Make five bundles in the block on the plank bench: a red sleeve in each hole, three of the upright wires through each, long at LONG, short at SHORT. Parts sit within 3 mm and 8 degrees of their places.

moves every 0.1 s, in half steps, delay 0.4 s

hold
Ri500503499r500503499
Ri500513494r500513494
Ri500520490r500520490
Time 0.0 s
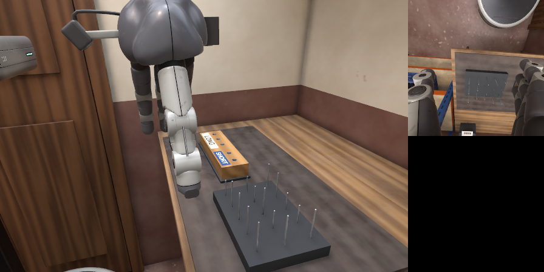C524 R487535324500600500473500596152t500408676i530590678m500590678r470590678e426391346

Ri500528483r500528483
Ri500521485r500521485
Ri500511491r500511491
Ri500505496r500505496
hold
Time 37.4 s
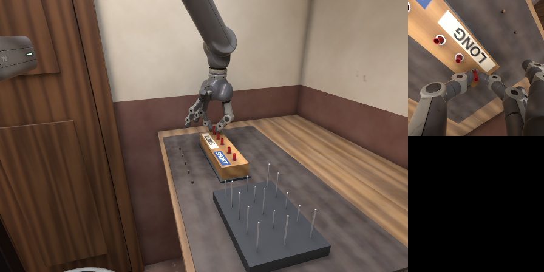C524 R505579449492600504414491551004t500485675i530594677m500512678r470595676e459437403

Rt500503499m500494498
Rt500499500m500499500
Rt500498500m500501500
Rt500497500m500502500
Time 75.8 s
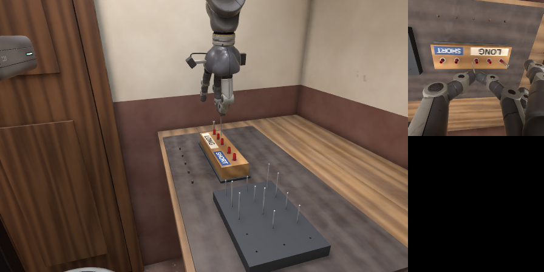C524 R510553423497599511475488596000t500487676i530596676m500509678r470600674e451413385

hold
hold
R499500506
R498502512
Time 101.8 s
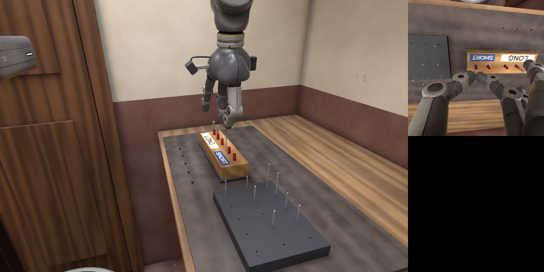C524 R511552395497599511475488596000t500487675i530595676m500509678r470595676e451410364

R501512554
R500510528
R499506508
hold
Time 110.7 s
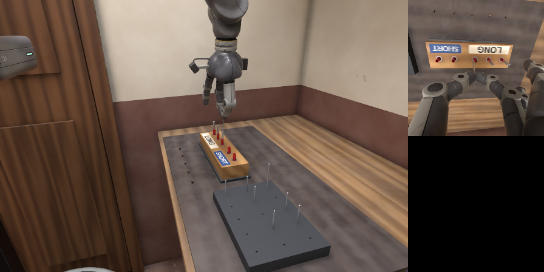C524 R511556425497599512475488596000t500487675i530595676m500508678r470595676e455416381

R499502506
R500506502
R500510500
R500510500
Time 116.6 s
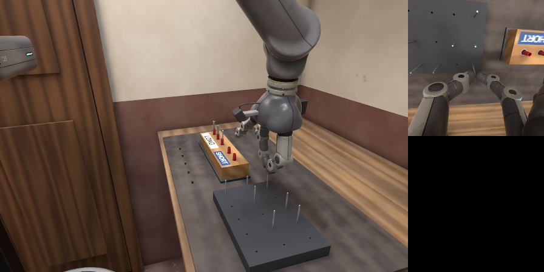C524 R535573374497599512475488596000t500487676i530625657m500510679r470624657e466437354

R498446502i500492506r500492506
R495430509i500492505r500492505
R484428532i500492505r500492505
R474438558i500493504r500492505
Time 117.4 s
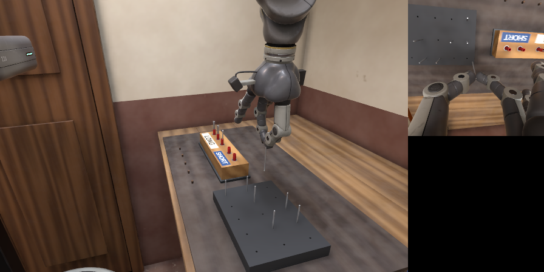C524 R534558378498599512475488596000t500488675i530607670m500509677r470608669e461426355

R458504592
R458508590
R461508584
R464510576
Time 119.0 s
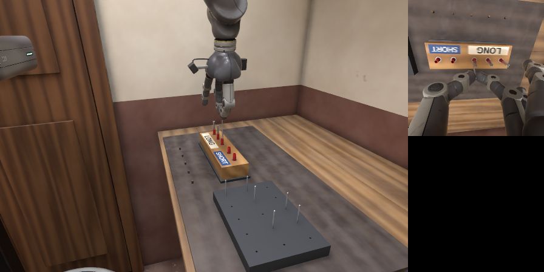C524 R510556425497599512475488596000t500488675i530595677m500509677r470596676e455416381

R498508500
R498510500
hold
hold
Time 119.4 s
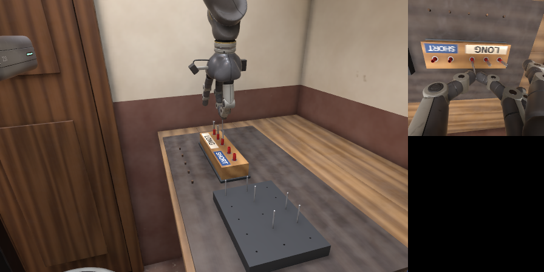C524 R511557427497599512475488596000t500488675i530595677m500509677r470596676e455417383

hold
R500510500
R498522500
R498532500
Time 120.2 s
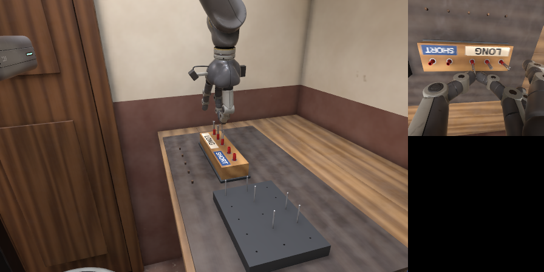C524 R511562427497599512475488596000t500488675i530595677m500509677r470596676e457419383

Rt500497500m500503500
Rt500496500m500504500
Rt500495500i500515492m500505500r500514493
Ri500522487r500520489
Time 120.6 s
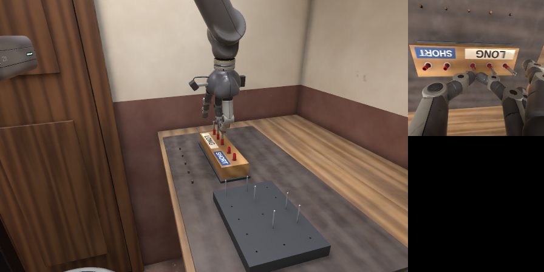C524 R510569427497599512475488596001t500487675i530595677m500511678r470596676e459424384

R500498500i500522486r500519488
R500484500i500515489r500514490
R501472494i500509492r500510492
R507470465i500506495r500507494
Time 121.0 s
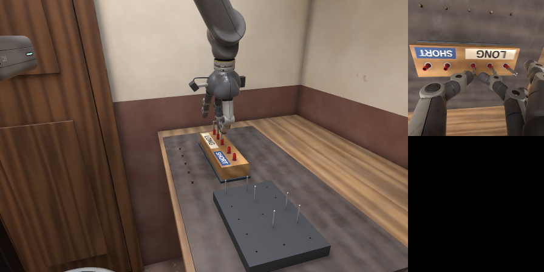C524 R510569427497599512475488596009t500482676i530602673m500515678r470603672e459424384

R513476432
R518488411r500503497
R519500405r500505496
R519508405
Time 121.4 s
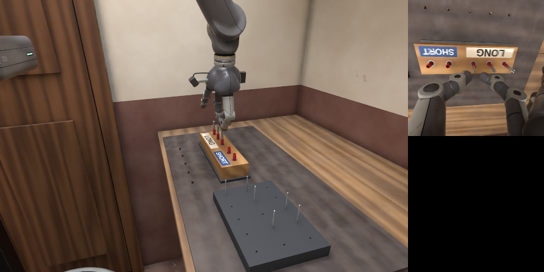C524 R511566427497599512475488596012t500481676i530621660m500517678r470621660e458422383

R521512404r500503497
R521514402
R521514402
R519512405
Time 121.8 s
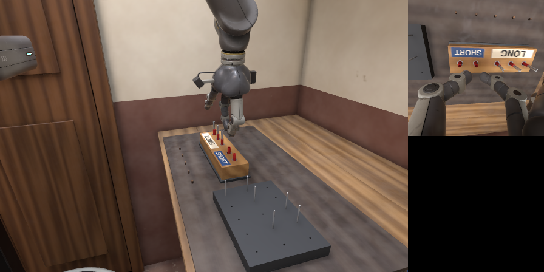C524 R515563406497599512475488596012t500481676i530624657m500517678r470623658e458419372

R519512405
R519514405e504520455
R521514404
R519514405
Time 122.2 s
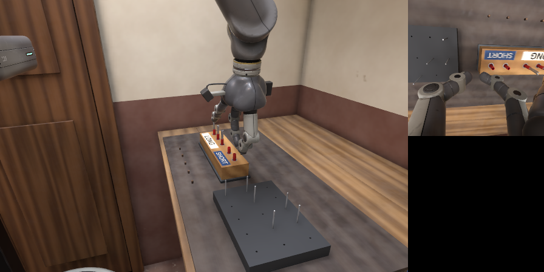C524 R519566387497599512475488596012t500481676i530624657m500517678r470625657e460422359

R519512405
R518514409
R519516417
R514518440
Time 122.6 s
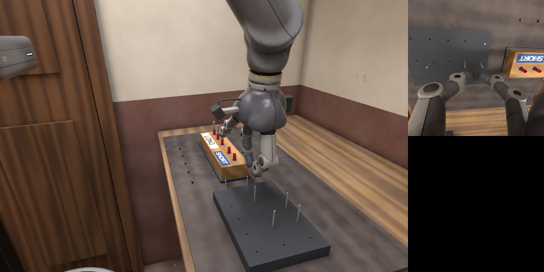C524 R525569363497599512475488596012t500481676i530624657m500517678r470625656e461427348

R507516465
R504508485
hold
R500500500
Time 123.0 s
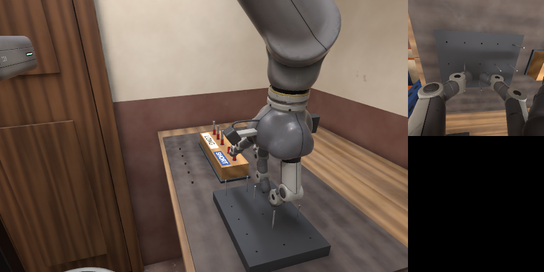C524 R529572344497599512475488596012t500481676i530624657m500517678r470625656e461433337

hold
R500502500
R500510500
R500520500
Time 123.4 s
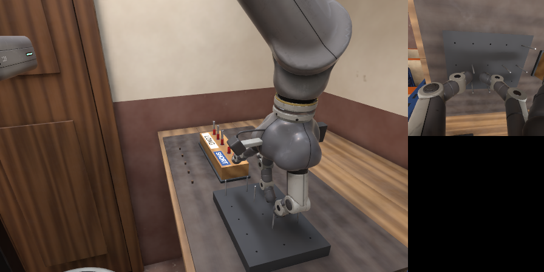C524 R530574341497599512475488596012t500481676i530624657m500517678r470625656e461436334

R500524500
R500520500
R498512500
hold
R500500500
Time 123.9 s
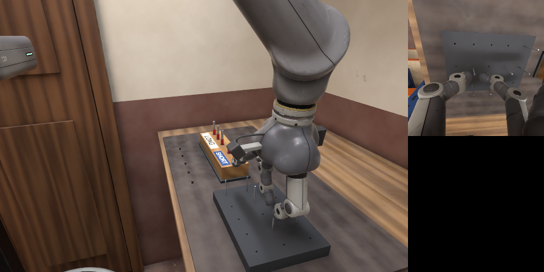C524 R529576340497599512475488596012t500481676i530624657m500517678r470625656e462438334

Rt500503500m500497500
Rt500504500m500496500
Rt500504500m500496500
Rt500504500m500496500
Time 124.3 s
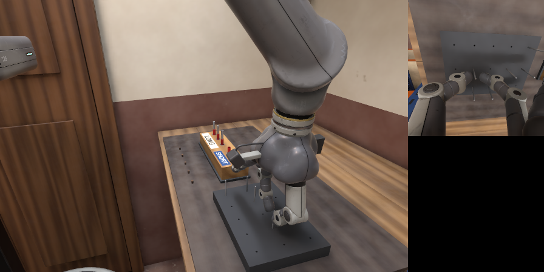C524 R529579340497599512475488596012t500481676i530624657m500517678r470625656e463440334

Rt500504500m500496500
Rt500504500m500496500
Rt500504500m500495500
Rt500501500m500497499r500499501
Rt500503498i500496503m500493496r500495504
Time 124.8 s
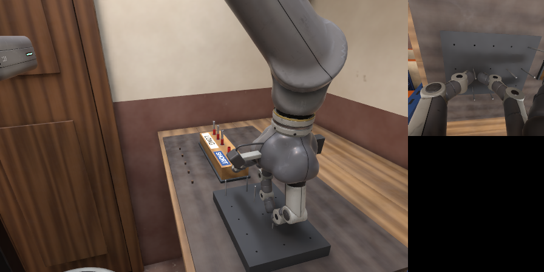C524 R529579340497599512475488596004t500485675i530624657m500513678r470625656e463440334

Rt500505497i500493506m500490495r500493506
R500498500i500492506m500491496r500493506
R500484500t500507497i500492506m500491496r500492506
R500466502t500506498i500492506r500492506
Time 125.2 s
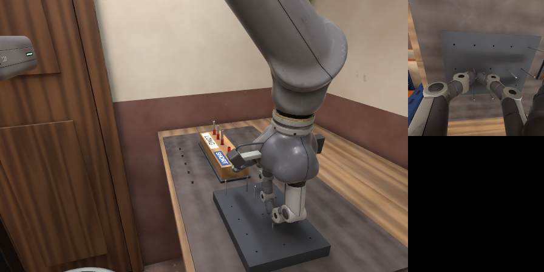C524 R529579340497599512475488596000t500487676i530624657m500510678r470625657e463440334

R499442504i500492505r500492506
R497424510i500492505r500492505
R492420533i500492505r500492505
R488428560i500492505r500492505
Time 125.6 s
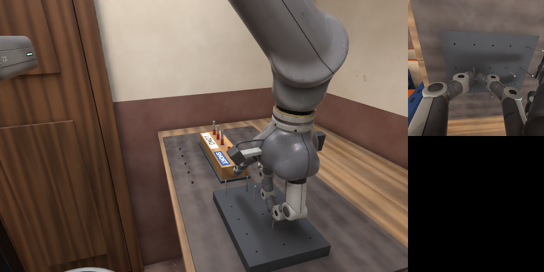C524 R530577340497599512475488596000t500488675i530615665m500509677r470615664e462439334

R485452585i500492505r500492505
R483476597
R479494602
R479502602
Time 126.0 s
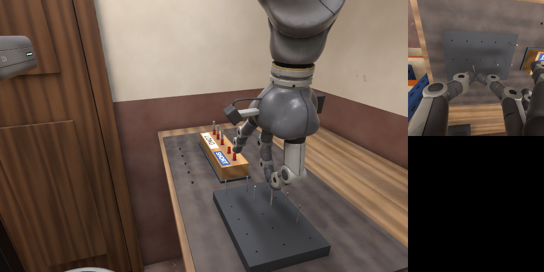C524 R528561346498599512475488596000t500488675i530605671m500509677r470606671e458427337

R480508604
R480508604
R479510602
R479510602
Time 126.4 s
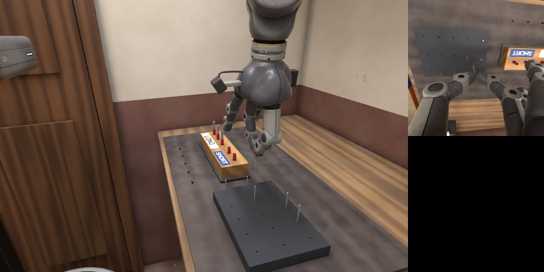C524 R524556367497599512475488596000t500488675i530598675m500509677r470599675e456419347

R481510597e504502560
R482512591
R485514567
R491514540
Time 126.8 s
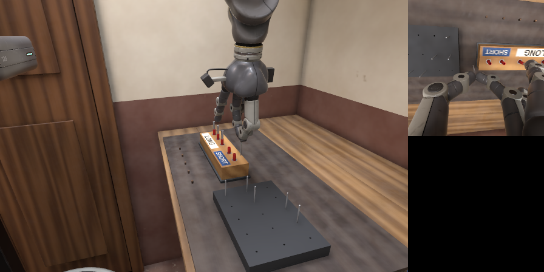C524 R519558390497599511475488596000t500488675i530598675m500509677r470599675e457418359

R496510517
hold
R500500500
hold
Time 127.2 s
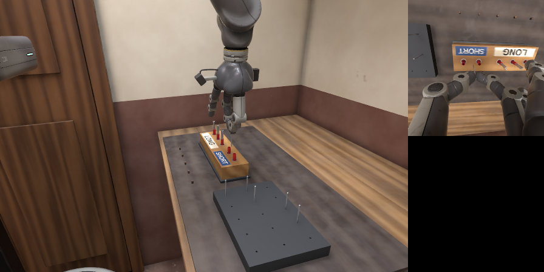C524 R515561408497599511475488596000t500488675i530598675m500509677r470599675e458419371

hold
R499502504
R499504508
R497504510
R497502510
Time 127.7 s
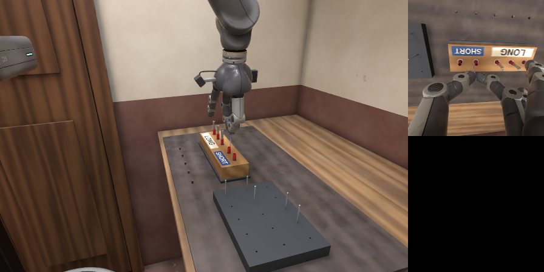C524 R515562409497599512475488596000t500488675i530598675m500509677r470599675e458420372

R499502506
R500504502
R500508500
R500510500
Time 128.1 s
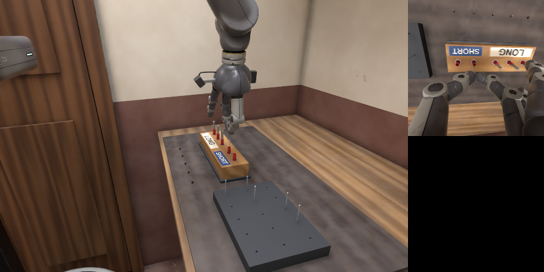C524 R515563411497599512475488596000t500488675i530598675m500509677r470599675e458420373

R500506500
R500502500
hold
hold
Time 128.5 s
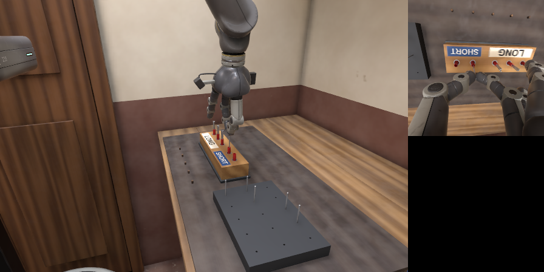C524 R515564411497599512475488596000t500488675i530598675m500509677r470599675e459421374

R500510502
R500522502
R502534502
R502538502t500505498m500493498
R500534500t500502499m500498499
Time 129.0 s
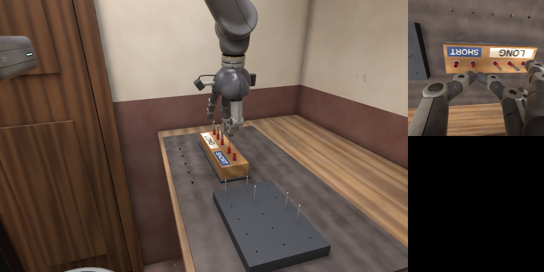C524 R515565411497599512475488596000t500488675i530598675m500509677r470599675e459421374

R498526500t500499500m500501500
R500514500t500498500m500502500
Rt500496500m500503500
Rt500495500m500504500
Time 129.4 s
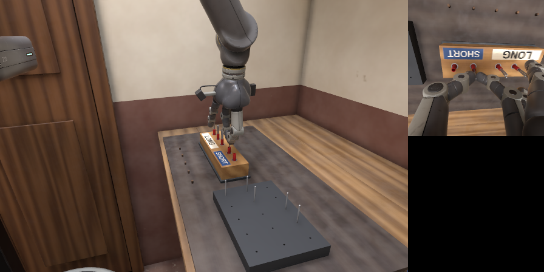C524 R515573412497599512475488596000t500488675i530598675m500510678r470599675e462426375

Ri500513492m500505500r500513492
Rt500497500i500516490r500519488
R500496498t500498500i500516490r500519487
R500482498i500515489r500511491
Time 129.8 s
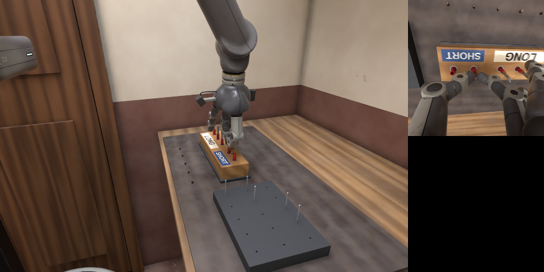C524 R515575412497599512475488596004t500485675i530598675m500512678r470599675e463429375

R503468492i500511491m500501500r500506495
R515466462
R529474428
R536488408i500502498r500505496
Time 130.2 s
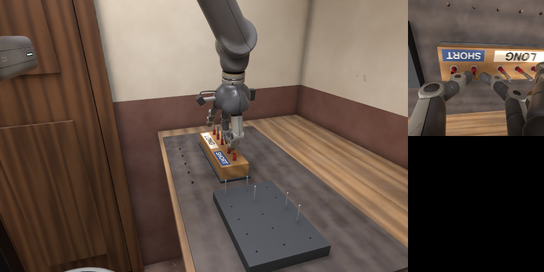C524 R515574412497599512475488596012t500481676i530615665m500516678r470618663e463429375

R539498402
R539504402
R539508402r500503497
R539510400
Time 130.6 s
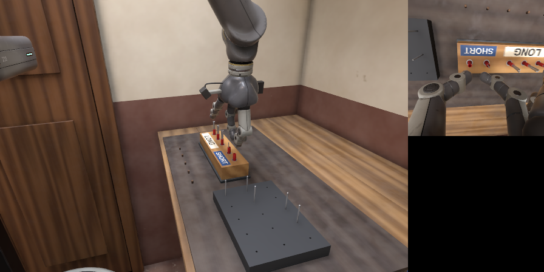C524 R520568401497599512475488596013t500481676i530624658m500517678r470622660e461425369

R539508400
R539508402
R539508404
R538510406
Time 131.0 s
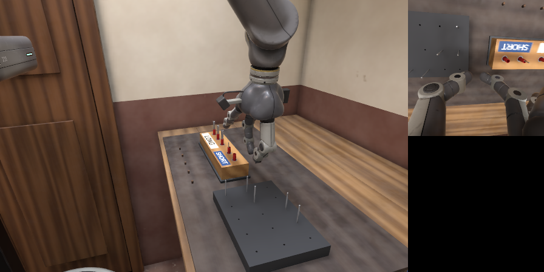C524 R527569382497599512475488596013t500481676i530624657m500517678r470622659e463429356

R535512413
R526514436
R515514460r500504496
R506510483
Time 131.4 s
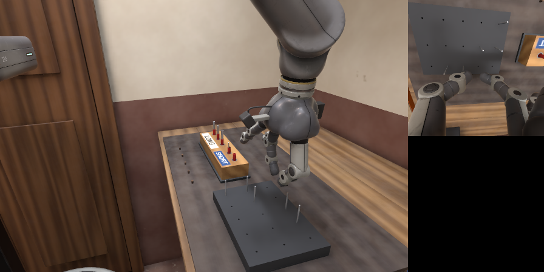C524 R538571357497599512475488596013t500481676i530624657m500517678r470622659e465437345

hold
hold
hold
R502510500
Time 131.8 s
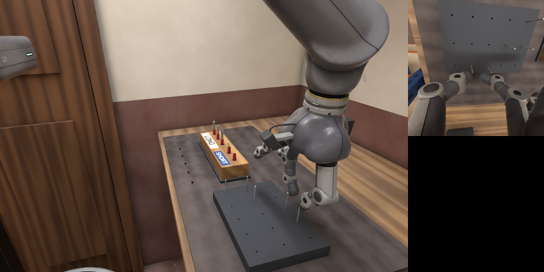C524 R542574345497599512475487596013t500481676i530624657m500517678r470622659e466445338

R504520499
R504524501
R504522501
hold
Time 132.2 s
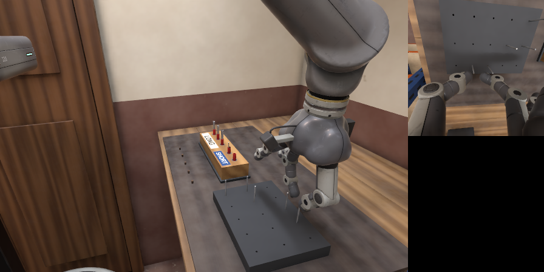C524 R543574344497599512475488596013t500481676i530624657m500517678r470622659e466446338

R500504500
Rt500504500m500496500r500502498
Rm500495500
Rt500504500m500495500
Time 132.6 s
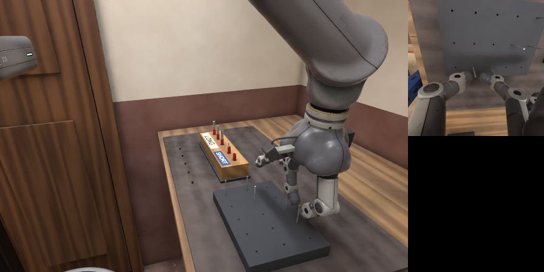C524 R544579344497599512475488596013t500481676i530624657m500517678r470622659e467450339

Rt500504500m500495500r500503497
Rt500504500m500495500
Rt500504500m500495500
R500496500t500504500
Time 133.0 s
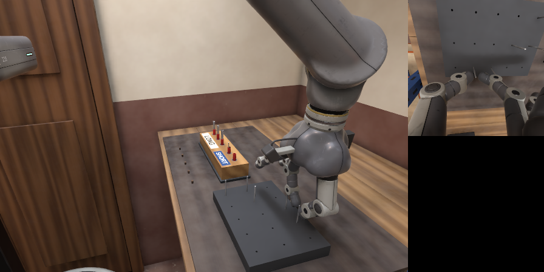C524 R544580344497599512475488596007t500484676i530624657m500514678r470621660e467450338

R500484500t500501499i500499501m500496498
R500466500t500504498i500494505m500492496r500501499
R499442504t500505497i500493506m500491495r500496503
R495422511i500492506m500491496r500493506
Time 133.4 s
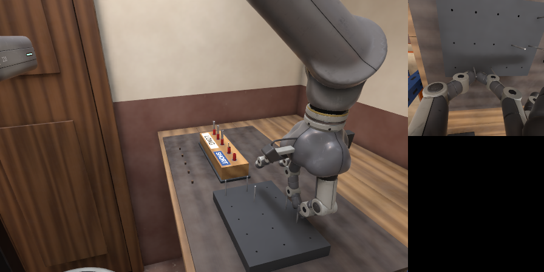C524 R544579344497599512475488596000t500487676i530625657m500510679r470621661e467450338

R486418532t500506498i500492506r500493505
R474428558t500505498i500492506m500492497r500495503
R467452581i500492505m500493497r500496502e482436543
R462476594t500505498i500492505r500493504
